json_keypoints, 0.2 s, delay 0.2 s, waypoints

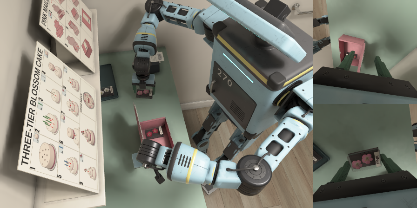R 330 -342 86, 0 1 -100, -81 58 1, 89. L 531 69 234, -7 -24 -97, 96 -27 -1, 60. Base. Camera 687 412 1184, -28 -49 -83, -87 50 0
{"right": {"points": [330.3, -343.2, 205.6, 374.1, -373.9, 85.1, 285.3, -309.9, 86.2]}, "left": {"points": [539.8, 98.0, 349.6, 569.5, 57.7, 233.3, 492.3, 79.5, 233.7]}, "base": [0.0, 0.0, 0.000]}

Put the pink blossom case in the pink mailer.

{"right": {"points": [325.5, -260.6, 234.6, 370.2, -284.3, 113.6, 277.3, -233.3, 115.7]}, "left": {"points": [539.2, 98.8, 348.1, 569.7, 58.3, 232.2, 492.2, 79.2, 232.3]}, "base": [0.0, 0.1, 0.000]}
